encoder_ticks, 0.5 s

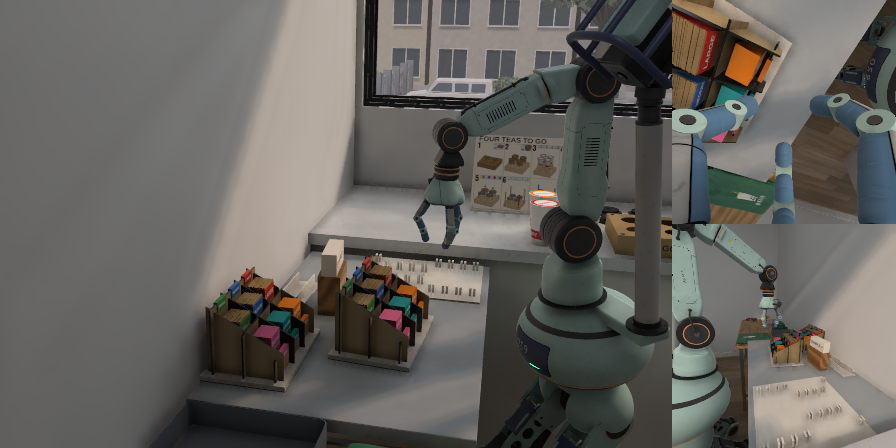R joints 13 -15 125 2 60 -158, 287 -64 241, 3 -1 -100, -81 59 -3, 55, tips 0 -35 146, 31 17 147, -31 17 147. Torso joints 252. Base. Camera 994 1371 750, -28 -92 -29, -96 29 1
2194,1874,3467,2072,2734,254,55,0,-35,146,31,17,147,-31,17,147,252,0,0,2048

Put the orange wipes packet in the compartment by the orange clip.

2197,1864,3459,2073,2765,251,55,0,-35,146,31,18,147,-31,17,147,252,0,0,2048
